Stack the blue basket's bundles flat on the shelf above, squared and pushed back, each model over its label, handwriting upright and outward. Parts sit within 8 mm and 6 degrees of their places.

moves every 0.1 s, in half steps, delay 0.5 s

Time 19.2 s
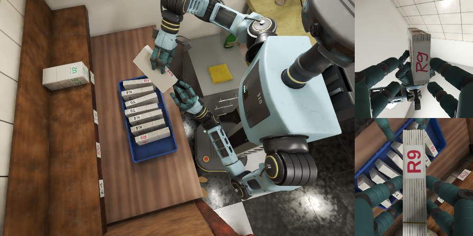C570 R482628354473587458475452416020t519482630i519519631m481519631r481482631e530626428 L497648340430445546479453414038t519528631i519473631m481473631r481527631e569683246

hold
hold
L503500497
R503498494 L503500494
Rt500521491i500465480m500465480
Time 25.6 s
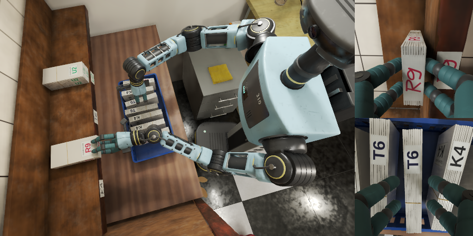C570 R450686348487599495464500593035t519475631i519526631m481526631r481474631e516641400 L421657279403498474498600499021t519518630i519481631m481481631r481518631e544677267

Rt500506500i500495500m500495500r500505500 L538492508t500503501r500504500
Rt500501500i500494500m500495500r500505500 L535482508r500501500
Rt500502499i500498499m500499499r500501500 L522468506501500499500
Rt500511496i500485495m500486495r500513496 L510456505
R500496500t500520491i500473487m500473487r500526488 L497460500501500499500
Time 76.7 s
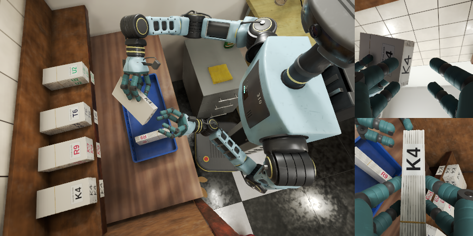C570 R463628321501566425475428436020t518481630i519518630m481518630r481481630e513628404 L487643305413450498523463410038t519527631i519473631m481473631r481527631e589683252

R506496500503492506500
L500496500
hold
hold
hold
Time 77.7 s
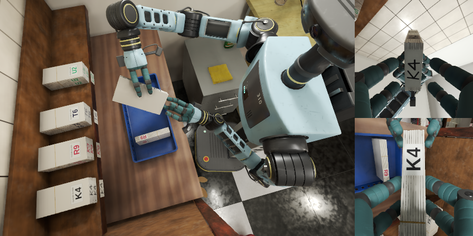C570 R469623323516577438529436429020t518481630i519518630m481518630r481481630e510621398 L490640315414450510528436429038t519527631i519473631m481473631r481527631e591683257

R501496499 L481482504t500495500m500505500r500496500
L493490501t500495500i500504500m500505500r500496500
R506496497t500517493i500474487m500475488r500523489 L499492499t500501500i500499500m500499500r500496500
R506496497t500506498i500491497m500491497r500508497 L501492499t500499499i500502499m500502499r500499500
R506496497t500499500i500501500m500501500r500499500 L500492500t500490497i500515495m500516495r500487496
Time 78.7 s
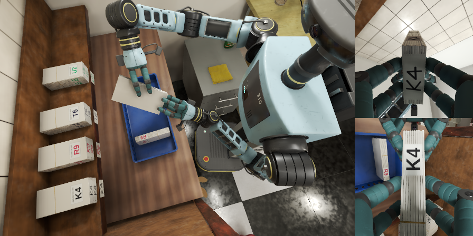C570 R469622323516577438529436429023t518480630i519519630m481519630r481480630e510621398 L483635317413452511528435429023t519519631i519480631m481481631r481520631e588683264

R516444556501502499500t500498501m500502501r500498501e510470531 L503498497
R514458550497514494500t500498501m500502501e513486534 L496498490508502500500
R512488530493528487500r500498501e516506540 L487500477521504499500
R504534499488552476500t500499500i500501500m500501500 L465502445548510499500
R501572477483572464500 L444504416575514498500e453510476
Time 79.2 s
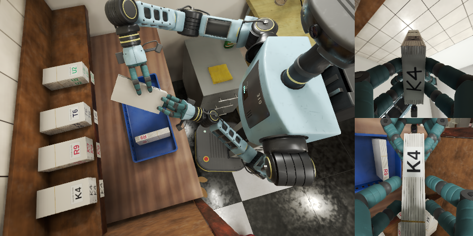C570 R469619325516576438529436429029t518477630i519523631m481523630r481477630e510619399 L483634317413452511527435429020t519518630i519481630m481482630r481519630e589683265

R497596462479588457500 L426504388599520498500e444510478
R499606455476596454500 L418504374612522497500
R500608453475600452500 L414504367619522496500
R503608453473600454500 L413502362622522496500
R503606453473602454500 L413504362623522497500
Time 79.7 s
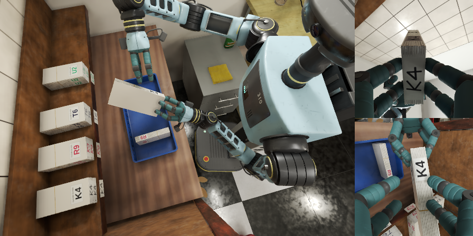C570 R471618330509572431505431428034t518475631i519525631m481525631r481475631e514623408 L479635310413451505524450416020t519518630i519481630m481482630r481519630e584684262

R502604452473602454500 L411504361625522496500
R503600451473602454500 L413504360625524496500
R503598451473602454500 L413504360625524496500
R503594451473602454500 L414504361623524497500
R502590449473602454500 L413504365620522497500
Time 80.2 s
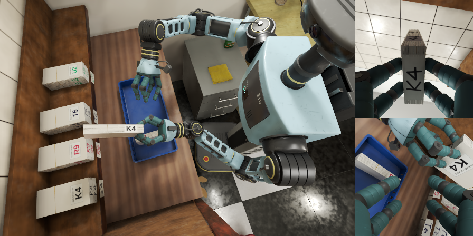C570 R469639321480562424441431459034t518474631i519525631m481525631r481475631e523637417 L461636284411458481508525404020t519518630i519481630m481482630r481519630e574685262

R500586450475602452500 L409506379609522497500
R499584449475604452500 L412508399595518496500
R499582452476604454500 L429508430568514497500
R500580453476604454500e500556371 L451506459542508499500
R501574458479598457500 L474504481
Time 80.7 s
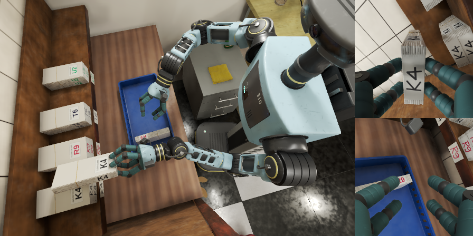C570 R468659312451562439414454523034t518474631i519525631m481525631r481475631e526649412 L443638257406482470497589454020t519518630i519481630m481482630r481518630e562683265

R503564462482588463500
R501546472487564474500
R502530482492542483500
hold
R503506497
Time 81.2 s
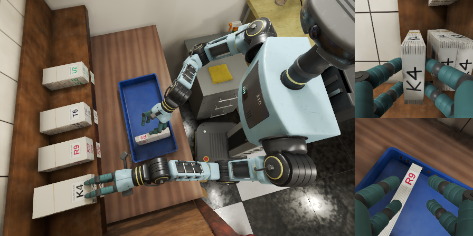C570 R467676304440573467442489580034t518474631i519525631m481525631r481475631e526662389 L429640242403497474497600499020t519518630i519481630m481482630r481518630e549680259

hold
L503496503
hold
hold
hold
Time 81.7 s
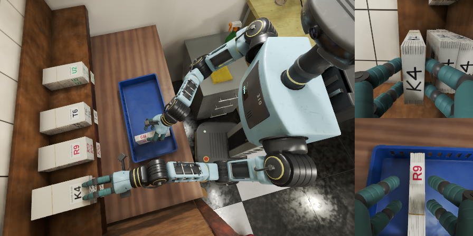C570 R467682300442579480468500595034t518474631i519525631m481525631r481475631e527665377 L429640242403497474497600500020t519518630i519481630m481482630r481518630e549679258

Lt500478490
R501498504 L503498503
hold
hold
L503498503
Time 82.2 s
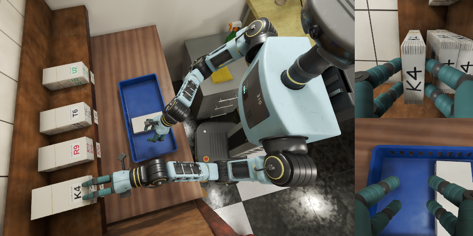C570 R467683300442579480468500595034t518474631i519525631m481525631r481475631e527665377 L429640242403497474497600499020t519518630i519481630m481482630r481518630e549679258

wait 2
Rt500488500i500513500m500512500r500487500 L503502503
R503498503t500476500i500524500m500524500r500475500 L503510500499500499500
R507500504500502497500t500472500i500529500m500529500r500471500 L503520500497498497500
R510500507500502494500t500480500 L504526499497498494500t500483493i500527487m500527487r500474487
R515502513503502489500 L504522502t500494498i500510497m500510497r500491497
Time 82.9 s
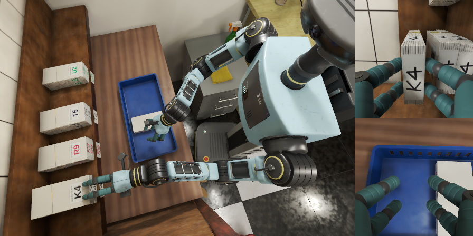C570 R467683300442579480468500595034t518474631i519525631m481525631r481475631e527665378 L429640242403497474497600499020t519518630i519481630m481482630r481518630e549679259

R521504519503502486500i500505500 Lt500501500i500499500m500499500r500501500
R522506526505502482500 L504504502499500499500t500503500i500497500m500497500r500503500
R522508529506502480500 L507500502t500505500i500495500m500495500r500505500
R514510533506504480500m500501500 L518500505t500507500i500494500m500493500r500507500
R509514536506504480500e495494510 L529498508
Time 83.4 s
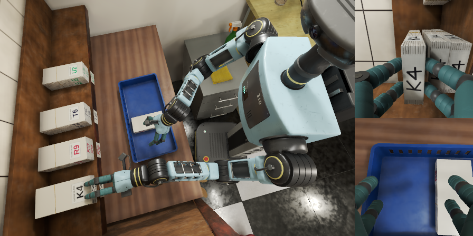C570 R468683301444580481469501595094t518444631i519554631m481554631r481446631e527665378 L429644242404499473499600498021t519518630i519481630m481481631r481519630e550680259

R501516540505504479500 L536492510r500503500
R494518544505504479500 L535482511501502501500m500499500
R488520546505504479500 L525468509503502500500
R480522549505502479500 L511456506504502502500
R474524551508502479500 L499460501
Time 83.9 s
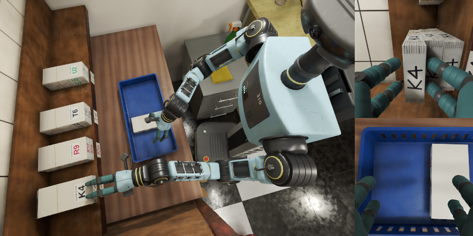C570 R471685307454588485470501595097t518443631i519557631m481556631r481444631e528665379 L431645243404500473500600498036t519526630i519474631m481474631r481526631e552681259

R468526554506502480500 L487474498
R467526553505504482500 L476488495
R470522547505504485500 L468494492
R479516533503502489500 L465498492
R488508519 L468498492
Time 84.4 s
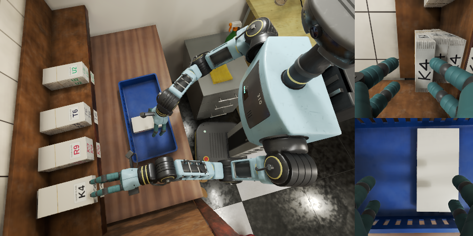C570 R469689316467594489472502596097t518443631i519557631m481557631r481444631e526664382 L435639244403500475500600500038t519527630i519473631m481473631r481527631e553681259

L479498495
L493496498
L521494505t500500501r500500501e509506492
L548492516497502500500e531514493
L574498535489506502500
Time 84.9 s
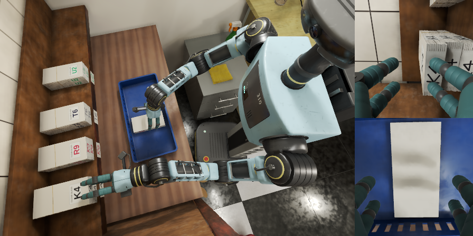C570 R463694324477597493474501597097t518443631i519557631m481557631r481444631e525662383 L429638243403500474500600500038t519527630i519473631m481473631r481527631e547679258

R501498501 L590506556477512505500
L588520574464518509500
L574530579457522510500
L550528565463520510500
L528520545474514508500
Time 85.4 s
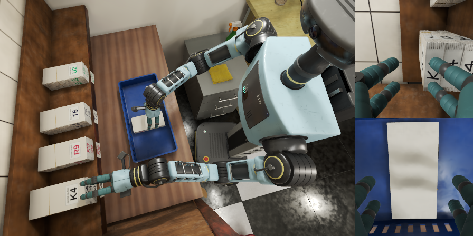C570 R463694324477597493474501597097t518443631i519557631m481557631r481444631e525662383 L433637244403499475499600498038t519527631i519473631m481473631r481527631e550680257

L513510523
hold
L504502504497502500500
hold
hold
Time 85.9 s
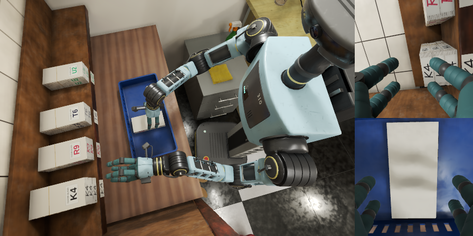C570 R463694324477597493474501597097t518443631i519557631m481557631r481444631e525662383 L446642257401490488493597476038t519527631i519473631m481473631r481527631e567684253

hold
R499500499 L503498500503500500500
R494502497501500499500 L504496502508502500500
R493512496 L505496506520506498500
R490526495 L510494510531510495500
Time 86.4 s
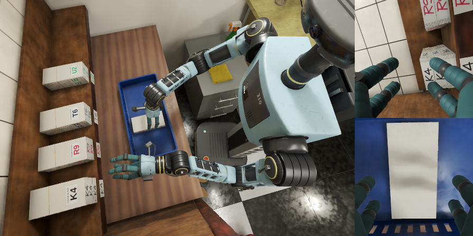C570 R463694324477597493474501597097t518443631i519557631m481557631r481444631e525662383 L446642259401489490492596474038t519527631i519473631m481473631r481527631e568684252

R494550497 L512494513541514494500
R497568500 L514492515548516493500
R503568500e511512500 L514492515553518495500
R503554500t500504500i500495500m500495500r500505500 L514492515554518493500
R501532501 L514492515554518493500
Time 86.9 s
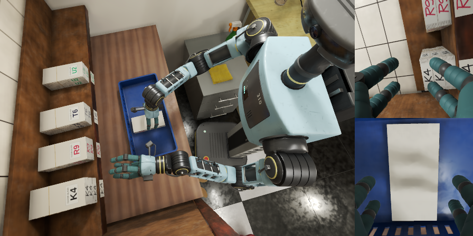C570 R461696323478597493474501597097t518443631i519557631m481557631r481444631e524662382 L447642259401490492492598482038t519527631i519473631m481473631r481527631e568684253

R501514501t500504500i500495500r500505500 L515492513554518493500
Rt500504500i500495500m500495500r500505500 L514492515554518493500
Rt500504500i500495500m500495500r500505500 L514494515554518493500
Rt500504500i500495500m500495500r500505500 L514492515554518493500
Rt500504500i500500501m500501500r500500501 L515494516554520493500
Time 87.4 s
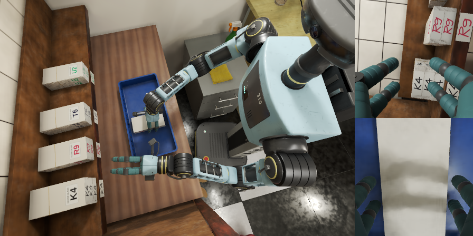C570 R461707323478597493474501597091t518446631i519554631m481554631r481447631e526664381 L449641262400496501496598518038t519527631i519473631m481473631r481527631e568684253

Rt500505501i500491501m500491501r500509501 L515494516554520493500
Rt500515500i500474499m500474499r500526499 L514494515554518493500
R501494501t500525498i500459494m500459494r500540494 L514494515555518492500
R501486501t500527497i500457492m500457493r500543492 L514494515555518492500
R503454500 L514494515554518493500
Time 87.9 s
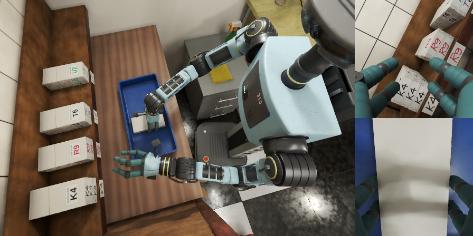C570 R461708323478597493474501597083t518451631i519550631m481550631r481450631e526664381 L451640265401498513505585553038t519527631i519473631m481473631r481527631e569684253

R503416500 L515492516555518495500
R503376500 L515492513555518495500
R499352499501496501500 L515494513554518493500
R488358492505486506500e454444488 L514494515554518493500
R472374485508468512500 L514494515554518493500
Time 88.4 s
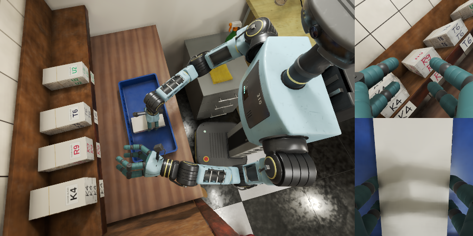C570 R461706323478597493474501597079t518453631i519548631m481548631r481453631e526664381 L454639268403496524517559579038t519527631i519473631m481473631r481527631e571684255

R449384474516442520500 L514494515554518493500
R428384463522416529500 L514494515554518493500
R415380456526398536500 L515494516554518493500
R414378452527388541500 L515496516554518493500
R418378453527386543500 L515496516554518493500
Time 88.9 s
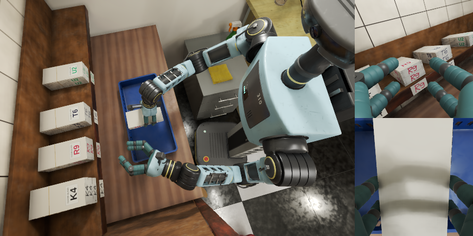C570 R459681322475597494468498595079t518453631i519548631m481548631r481453631e519655380 L456638271406489533530525592038t519527631i519473631m481473631r481527631e573685257

R427380454528384545500 L514494517554518493500
R438384457528384545500 L514494517554518493500
R449390457528382545500 L512494516554518493500
R462396459528382545500 L514494517554518493500
R473402459527382543500 L514494517554518493500
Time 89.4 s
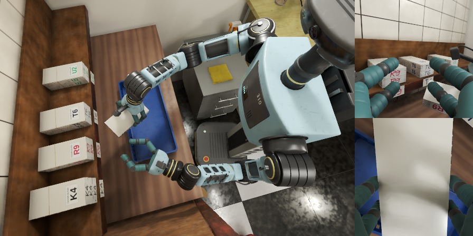C570 R443658314460591488420472554079t518453631i519548631m481548631r481453631e510638375 L459637274410480538541488590038t519527631i519473631m481473631r481527631e575685260

R483406461527384543500 L515494516554518493500
R494410462527384543500 L512494516554518493500
R504416463527386543500 L506492519550518495500
R510424466524394540500 L498488518543514496500e493498510
R511440473520414533500 L484484521528510498500e479502489
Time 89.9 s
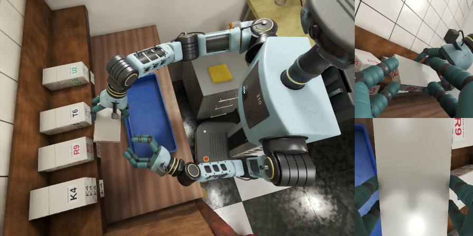C570 R433637304452582468420444476079t518453631i519548631m481548631r481453631e507623372 L461636277414469540550455574038t519527631i519473631m481473631r481527631e578684265

R509456481515438525500 L477482519517506498500e468502483
R508474488508464514500 L478486515
hold
L496496504
hold
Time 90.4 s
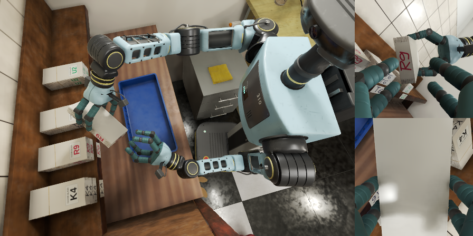C570 R432621297463577449477439424079t518453631i519548631m481548631r481453631e507612367 L461634281417459537555433549038t519527631i519473631m481473631r481527631e578684269

L501498501
R503498503
hold
hold
L494494505
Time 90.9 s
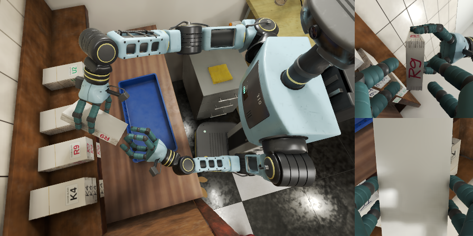C570 R433618295466577446493441420079t518453631i519548631m481548631r481453631e508609365 L458632283417458537555431546038t519527631i519473631m481473631r481527631e575684268

L485488511500498500500t500494500i500504500m500505500r500494500
L472480517
L462476521499496499500t500494500i500504500m500505500r500494500
L468478519t500494500i500504500m500505500r500494500
R504496502 L481484512t500494500i500504500m500505500r500494500
L494490505t500500499i500504500m500505500r500494499
R507494499500498500500t500520499i500467496m500467496r500532496 L500492503t500495499i500505499m500506499r500493498
Rt500507500i500489500m500489500r500511500 L499492501t500486495i500519493m500520492r500480492
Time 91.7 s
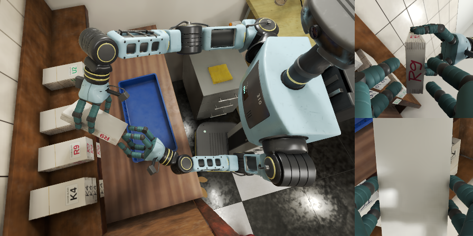C570 R433618295466577446493441420079t518453631i519548631m481548631r481453631e508609365 L455630284417458536555431547030t519522631i519476631m481477631r481523631e570684269

R507496499t500499500i500501500m500501500r500499500 L499492501t500478490i500531485m500532484r500468483
R506494500t500497500i500503500m500503500r500497500 L499492501t500476488i500535481m500536480r500465480
Rt500495500i500505500m500505500r500495500 L500492503
R507492502t500491500i500508500m500508500r500492500 L501492501
R507490504t500493500i500505500m500505500 Lt499478489
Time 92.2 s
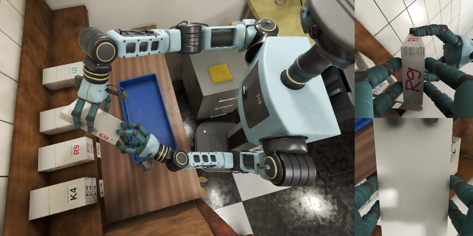C570 R433617295466577446493441420079t518452631i519548631m481549631r481453631e508608365 L452628286416459536554430548023t519518631i519479631m481480631r481519631e567683271

R512476513t500497500r500496500 L504494502
R519462526
R524456538499504499500
R528462548493512496500t501506500i500495500m500494500r500505500e491504552 L500498500496498501500
R530490565483532488500t501512500i500488500m500488500r500511500 L493498498477492502500
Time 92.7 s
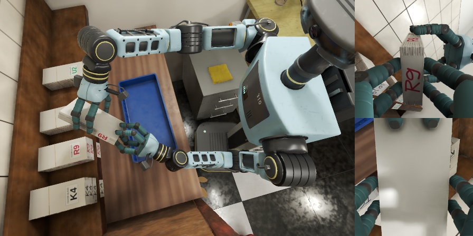C570 R433616295466577446494441420095t518444631i519556631m481556631r481446631e508607365 L451627286416460536554430548020t519516630i519480631m481480631r481517631e566683271

R531524583472552479500t500512500m500488500r500511500 L483500497456486503500
R535558605459576470500t500512500i500489500m500488500r500511500 L470502495431476502500
R537578622449592463500t500512500i500489500m500488500r500511500 L462504492411470501500
R542586633443602460500t500512500i500489500m500488500r500511500 L455504490397464501500
R543586637441606457500t500512500i500489500m500488500r500511500 L454504488390462502500
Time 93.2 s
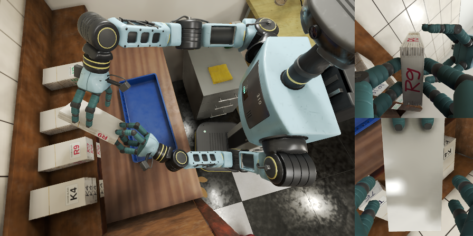C570 R436610301465576446490439421091t519447631i519554631m481554631r481446631e507608373 L451627286416460536553431549020t519516630i519480631m481480631r481517631e566683271

R545586642441606457500t500510500i500488500m500488500r500512500 L455506487387460502500
R543584643442608456500t500505500i500490500m500495500r500511500 L454506488387460502500
R540582646443608457500t500503500i500495500m500495500r500505500 L454508488388460500500
R540580649443608457500t500502499i500497499m500497499r500502499 L452508490388460500500
R538578653443608457500t500507499i500491498m500490498r500508498 L452508490385460500500
